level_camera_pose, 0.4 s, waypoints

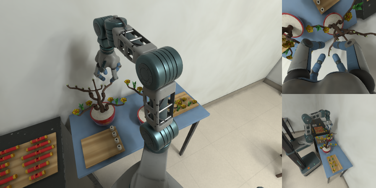R -169 427 580, -15 97 17, -63 -23 75, 41, tips 0 -30 157, 30 0 157, 0 30 157, -30 0 157. Base. Head -45 44. Camera 789, 0 69 72, 100 0 0
R458607395485597517437477575041t500500500i500500500m500500500r500500500 B500500500 E500500

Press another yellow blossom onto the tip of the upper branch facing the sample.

R492610413492597522426479563041i499500500m500500501
